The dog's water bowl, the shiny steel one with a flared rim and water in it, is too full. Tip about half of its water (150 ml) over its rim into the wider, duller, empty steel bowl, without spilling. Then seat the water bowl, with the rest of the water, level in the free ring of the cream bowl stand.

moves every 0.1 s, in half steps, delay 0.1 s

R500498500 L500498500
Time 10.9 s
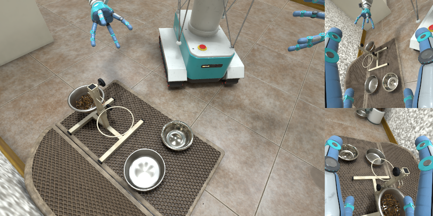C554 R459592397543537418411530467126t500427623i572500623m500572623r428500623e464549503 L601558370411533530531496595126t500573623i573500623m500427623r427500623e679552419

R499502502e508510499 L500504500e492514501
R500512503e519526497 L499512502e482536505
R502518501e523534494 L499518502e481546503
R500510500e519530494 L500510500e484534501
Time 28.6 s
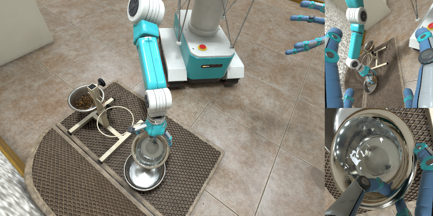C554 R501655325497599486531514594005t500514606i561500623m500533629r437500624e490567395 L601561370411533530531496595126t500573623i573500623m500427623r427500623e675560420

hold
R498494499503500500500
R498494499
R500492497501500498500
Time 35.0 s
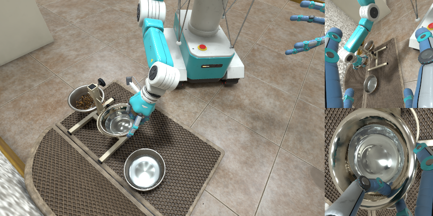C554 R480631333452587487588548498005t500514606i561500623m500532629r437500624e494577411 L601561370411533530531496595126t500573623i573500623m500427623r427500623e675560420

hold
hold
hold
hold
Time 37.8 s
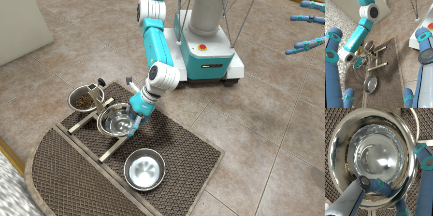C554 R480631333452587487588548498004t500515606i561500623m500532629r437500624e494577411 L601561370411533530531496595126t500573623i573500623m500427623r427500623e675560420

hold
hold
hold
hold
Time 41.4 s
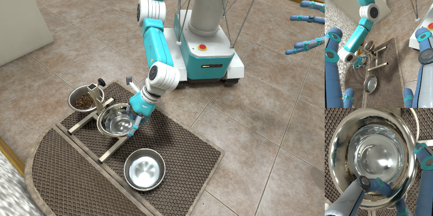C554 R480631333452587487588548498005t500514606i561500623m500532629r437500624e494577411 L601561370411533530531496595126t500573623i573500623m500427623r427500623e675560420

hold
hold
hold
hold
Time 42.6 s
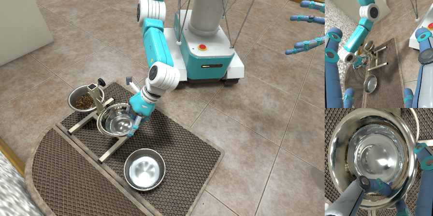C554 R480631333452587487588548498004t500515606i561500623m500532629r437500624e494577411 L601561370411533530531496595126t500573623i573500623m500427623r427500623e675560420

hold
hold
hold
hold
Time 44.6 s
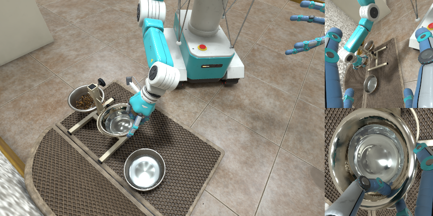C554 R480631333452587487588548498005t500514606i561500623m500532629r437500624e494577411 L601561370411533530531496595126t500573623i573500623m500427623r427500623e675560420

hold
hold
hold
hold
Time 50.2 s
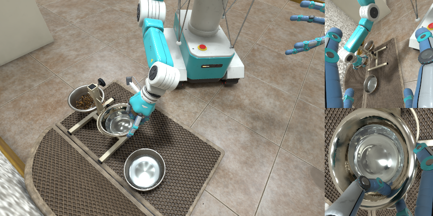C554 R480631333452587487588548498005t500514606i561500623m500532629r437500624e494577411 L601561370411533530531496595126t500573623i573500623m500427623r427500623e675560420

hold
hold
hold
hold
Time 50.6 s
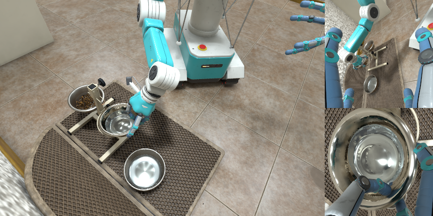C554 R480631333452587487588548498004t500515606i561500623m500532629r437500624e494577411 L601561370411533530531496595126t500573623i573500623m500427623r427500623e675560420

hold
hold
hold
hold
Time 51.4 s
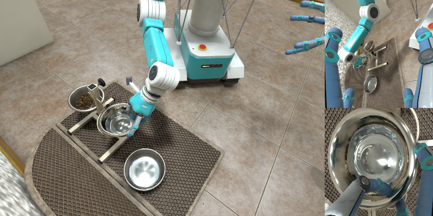C554 R480631333452587487588548498004t500515606i561500623m500532629r437500624e494577411 L601561370411533530531496595126t500573623i573500623m500427623r427500623e675560420

hold
hold
hold
hold
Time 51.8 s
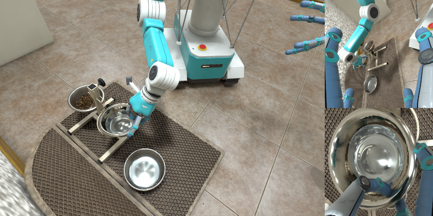C554 R480631333452587487588548498005t500514606i561500623m500532629r437500624e494577411 L601561370411533530531496595126t500573623i573500623m500427623r427500623e675560420

hold
hold
hold
hold
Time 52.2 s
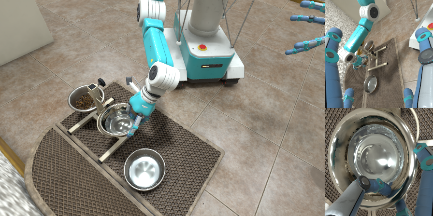C554 R480631333452587487588548498004t500515606i561500623m500532629r437500624e494577411 L601561370411533530531496595126t500573623i573500623m500427623r427500623e675560420

hold
hold
hold
hold
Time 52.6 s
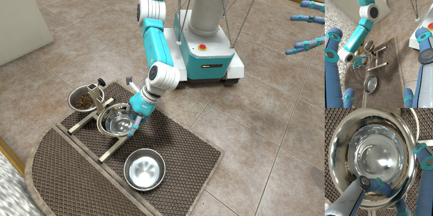C554 R480631333452587487588548498005t500514606i561500623m500532629r437500624e494577411 L601561370411533530531496595126t500573623i573500623m500427623r427500623e675560420

hold
hold
hold
hold
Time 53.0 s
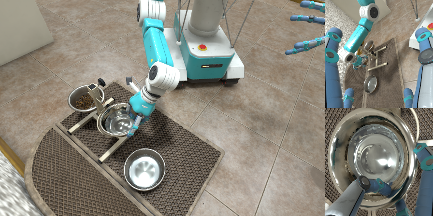C554 R480631333452587487588548498004t500515606i561500623m500532629r437500624e494577411 L601561370411533530531496595126t500573623i573500623m500427623r427500623e675560420

hold
hold
hold
hold
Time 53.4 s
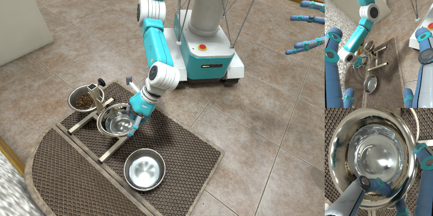C554 R480631333452587487588548498005t500514606i561500623m500532629r437500624e494577411 L601561370411533530531496595126t500573623i573500623m500427623r427500623e675560420

hold
hold
hold
hold
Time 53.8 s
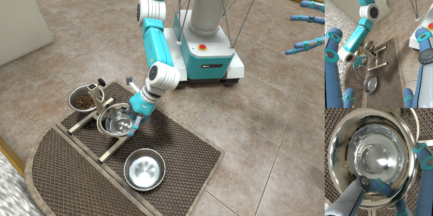C554 R480631333452587487588548498004t500515606i561500623m500532629r437500624e494577411 L601561370411533530531496595126t500573623i573500623m500427623r427500623e675560420

hold
hold
hold
hold
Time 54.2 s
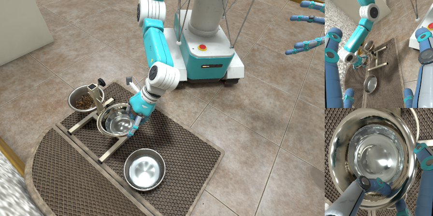C554 R480631333452587487588548498005t500514606i561500623m500532629r437500624e494577411 L601561370411533530531496595126t500573623i573500623m500427623r427500623e675560420

hold
hold
hold
hold
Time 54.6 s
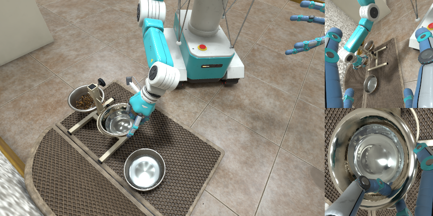C554 R480631333452587487588548498004t500515606i561500623m500532629r437500624e494577411 L601561370411533530531496595126t500573623i573500623m500427623r427500623e675560420

hold
hold
hold
hold
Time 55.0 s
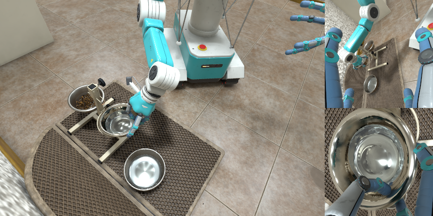C554 R480631333452587487588548498005t500514606i561500623m500532629r437500624e494577411 L601561370411533530531496595126t500573623i573500623m500427623r427500623e675560420

hold
hold
hold
hold
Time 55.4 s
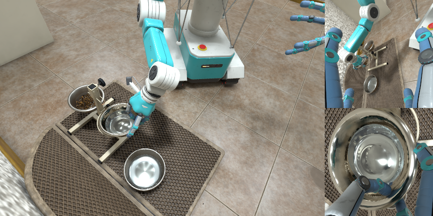C554 R480631333452587487588548498004t500515606i561500623m500532629r437500624e494577411 L601561370411533530531496595126t500573623i573500623m500427623r427500623e675560420

hold
hold
hold
hold
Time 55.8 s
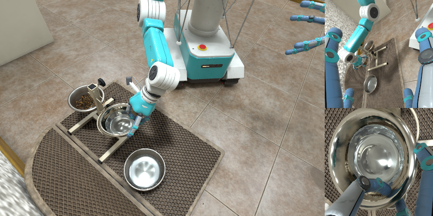C554 R480631333452587487588548498005t500514606i561500623m500532629r437500624e494577411 L601561370411533530531496595126t500573623i573500623m500427623r427500623e675560420

hold
hold
R499494502500500500500
R497494505501500498500
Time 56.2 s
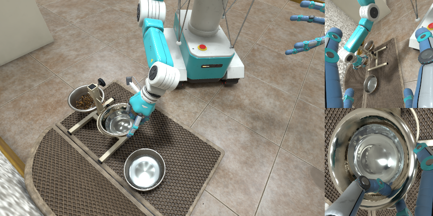C554 R480631333452587487588548498004t500515606i561500623m500532629r437500624e494577411 L601561370411533530531496595126t500573623i573500623m500427623r427500623e675560420

R491494509502500497500
R489494509502500494500
R485494511503498492500
R484496513504498491500
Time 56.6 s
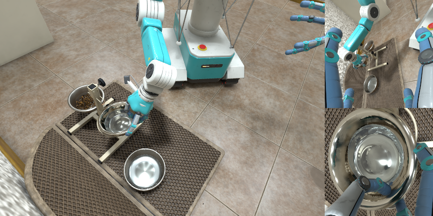C554 R479631334456589489590544499005t500514606i561500623m500532629r437500624e492578412 L601561370411533530531496595126t500573623i573500623m500427623r427500623e675560420

R484502513505498489500
R482508515508500489500
R482512515507500490500
R484512513505500489500
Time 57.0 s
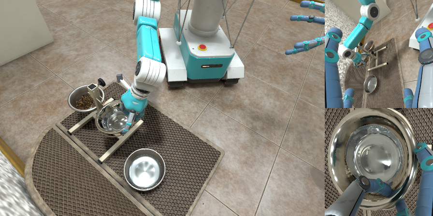C554 R475633337464593493593537501004t500515606i561500623m500532629r437500624e489578414 L601561370411533530531496595126t500573623i573500623m500427623r427500623e675560420

R486514512505500489500
R489514509504498491500
R491512506504498491500
R495510504503500492500
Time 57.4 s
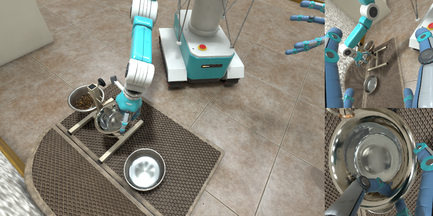C554 R472637340471596496596529503005t500514606i561500623m500532629r437500624e486578414 L601561370411533530531496595126t500573623i573500623m500427623r427500623e675560420

R499506502503500495500
R500504500
hold
hold
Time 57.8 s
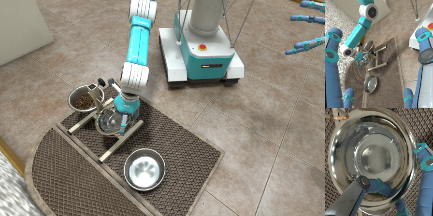C554 R472639340475597498597525504004t500515606i561500623m500532629r437500624e486577413 L601561370411533530531496595126t500573623i573500623m500427623r427500623e675560420

hold
hold
hold
hold
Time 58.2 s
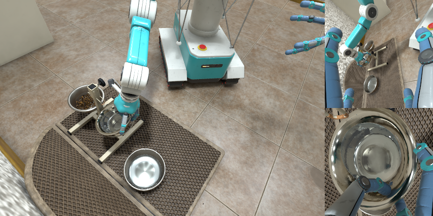C554 R472639340475597498597525504005t500514606i561500623m500532629r437500624e486577413 L601561370411533530531496595126t500573623i573500623m500427623r427500623e675560420

Rm500505500
Rm500518500
Rm500518500
Ri484500502m500518499
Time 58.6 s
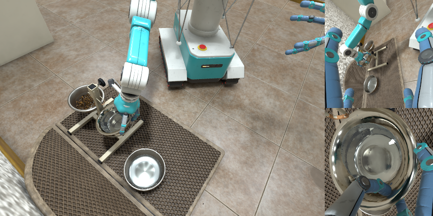C554 R472639340474597498597526504009t500515605i561500623m500538629r437500624e486577413 L601561370411533530531496595126t500573623i573500623m500427623r427500623e675560420

Rt500509487m500518499
Rm500518497
Rm500516497
hold
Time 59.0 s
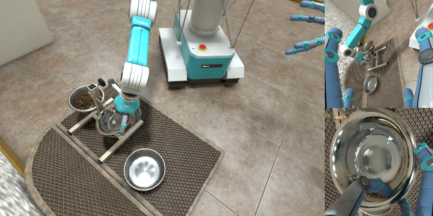C554 R472639340474597498597526504030t500515605i561500623m500558628r437500624e486577413 L601561370411533530531496595126t500573623i573500623m500427623r427500623e675560420

R500496500498500499500
hold
hold
hold
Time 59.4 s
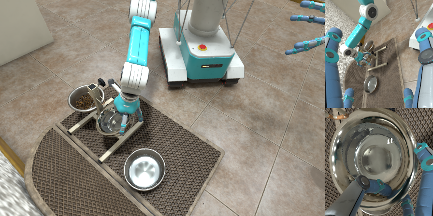C554 R472639340475597498597525504039t500515605i561500623m500567626r437500624e486577413 L601561370411533530531496595126t500573623i573500623m500427623r427500623e675560420

hold
hold
hold
hold
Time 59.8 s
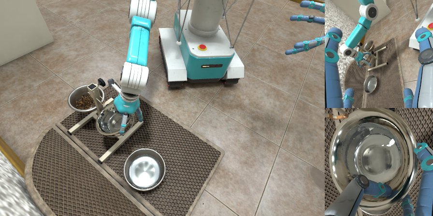C554 R472639340475597498597525504039t500515605i561500623m500567626r437500624e486577413 L601561370411533530531496595126t500573623i573500623m500427623r427500623e675560420

hold
hold
R502498501500500503500
R502500501
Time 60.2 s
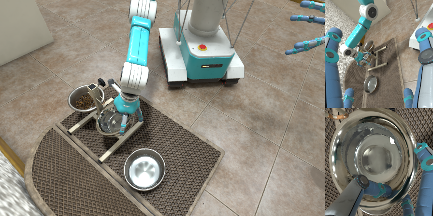C554 R472639340475597498597525504039t500515605i561500623m500567626r437500624e486577413 L601561370411533530531496595126t500573623i573500623m500427623r427500623e675560420

R502504501500500503500
R502508501
R504510501500500497500
R504510501499500494500
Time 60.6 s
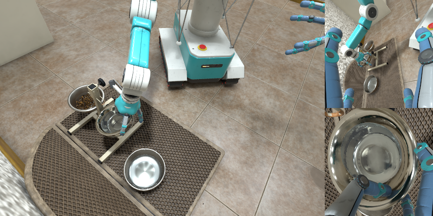C554 R472641340473596498596527504039t500515605i561500623m500567626r437500624e487577413 L601561370411533530531496595126t500573623i573500623m500427623r427500623e675560420

R504512501500500493500
R504512501500500493500
R502512501
R502514501500500500500
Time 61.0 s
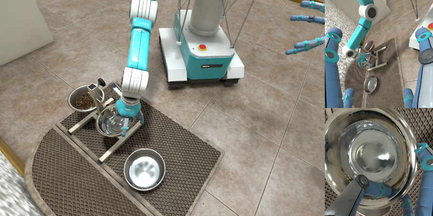C554 R473644340477597498597523504039t500515605i562500623m500567626r437500624e487577412 L601561370411533530531496595126t500573623i573500623m500427623r427500623e675560420

R502514501499500504500
R499514502499500509500e513502499
R497508500499500509500
R500504500499500509500
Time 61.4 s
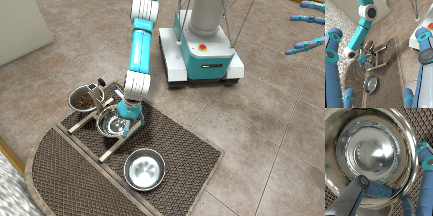C554 R473647340474597498596526504038t500516604i562500623m500567626r437500624e488577411 L601562370411533530531496595126t500573623i573500623m500427623r427500623e675561420

R500502500
R502502501499500504500
R500502500501500506500
R500502500499500504500
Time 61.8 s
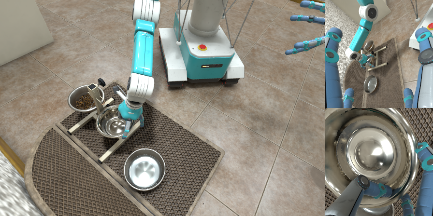C554 R473649340469595497595532504038t500516604i562500623m500567626r437500624e490577411 L601561370411533530531496595126t500573623i573500623m500427623r427500623e675560420

hold
R500500503
hold
hold
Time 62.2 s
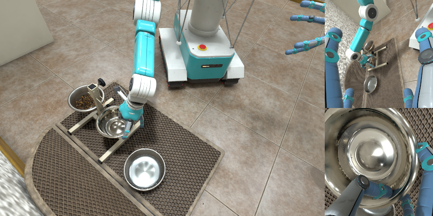C554 R473649340467594497594533504038t500516604i562500623m500567626r437500624e490577411 L601561370411533530531496595126t500573623i573500623m500427623r427500623e675560420

Rt500487513i506500500m500499500r494500500
Rt500475519m500500499r492500499
Rt500474519i506500500r491500498
Rt500478512i506500499r490500496
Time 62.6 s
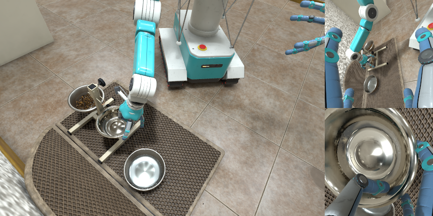C554 R473649340467594497594533504046t500507614i566500623m500566626r432500624e490577411 L601562370411533530531496595126t500573623i573500623m500427623r427500623e675561420

R499498502t500499502i506500499r491500497
Rt500507497i506500499m500501499r494500498
Rt500510496i506500499r497500499
Rt500506497i506500498m500501498
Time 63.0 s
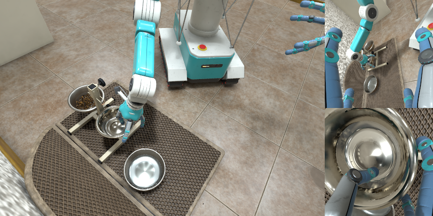C554 R473649340467594497594533504059t500495622i574500622m500567625r421500620e490577411 L601561370411533530531496595126t500573623i573500623m500427623r427500623e675560420

Rt500503498
hold
hold
R503488500
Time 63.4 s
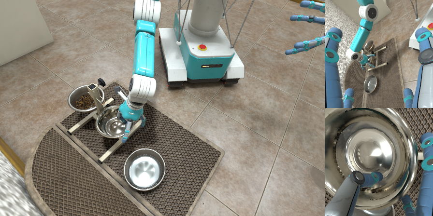C554 R473649340467594497594533504055t500499620i578500620m500567624r421500620e490577411 L601561370411533530531496595126t500573623i573500623m500427623r427500623e675560420

R507478500
R515466503
R520454502
R530444502
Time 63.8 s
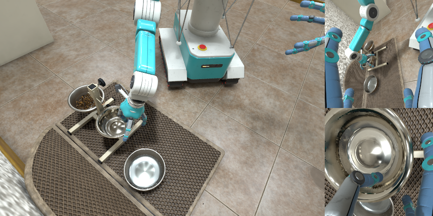C554 R475645340467594497594533504055t500499619i579500620m500568623r421500620e490577412 L601561370411533530531496595126t500573623i573500623m500427623r427500623e675560420

R537438504
R544434504
R548436504
R549442503
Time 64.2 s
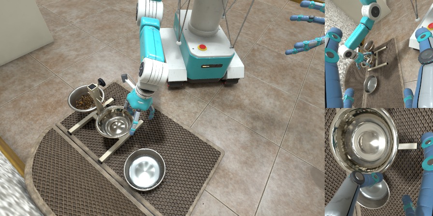C554 R483633341467594497594533504055t500499619i579500620m500568623r421500620e493579415 L601561370411533530531496595126t500573623i573500623m500427623r427500623e675560420

R545448502
R538460502e525500496
R525474503
R512486501
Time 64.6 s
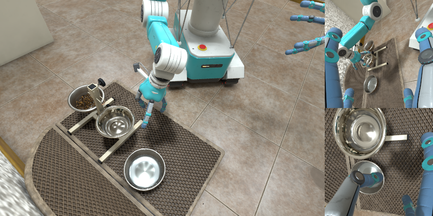C554 R492622341467594497594533504055t500499619i579500620m500568623r421500620e498579414 L601561370411533530531496595126t500573623i573500623m500427623r427500623e675561420

hold
hold
hold
hold
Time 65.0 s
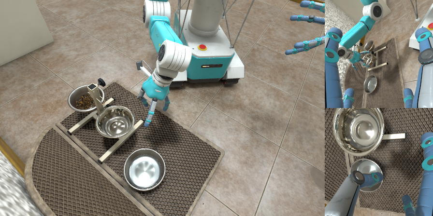C554 R494621341467594497594533504055t500499619i579500620m500568623r421500620e499579414 L601561370411533530531496595126t500573623i573500623m500427623r427500623e675561420

hold
hold
hold
hold
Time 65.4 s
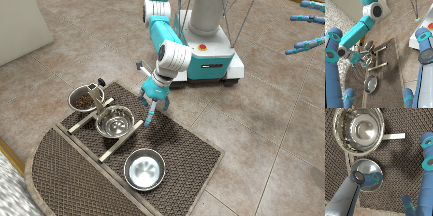C554 R494621341467594497594533504055t500499619i579500620m500568623r421500620e499579414 L601561370411533530531496595126t500573623i573500623m500427623r427500623e675561420

hold
hold
hold
hold
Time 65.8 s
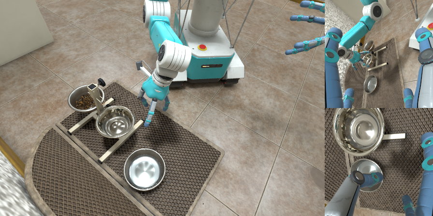C554 R494621341467594497594533504055t500499619i579500620m500568623r421500620e499579414 L601561370411533530531496595126t500573623i573500623m500427623r427500623e675561420

hold
hold
hold
hold
